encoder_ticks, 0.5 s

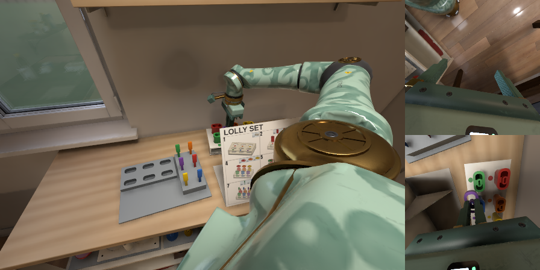R joints 81 97 -91 98 -116 88 -75, 326 -575 968, 0 1 -100, 77 -64 0, 11. L joints 10 71 -37 105 83 -78 51, 323 430 799, 0 0 -100, 0 100 0, 110. Torso joints 373. Base. Head -54 43. Camera 102 -67 1415, 43 -60 -68, -81 -58 0
2968,3146,1012,3161,732,3051,1195,11,2159,2860,1622,3247,2990,1164,2625,110,373,0,0,2048,1431,2534

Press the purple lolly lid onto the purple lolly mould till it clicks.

2980,3222,930,3023,818,2976,1080,0,2160,2858,1621,3246,2990,1164,2625,110,373,0,0,2048,1432,2534
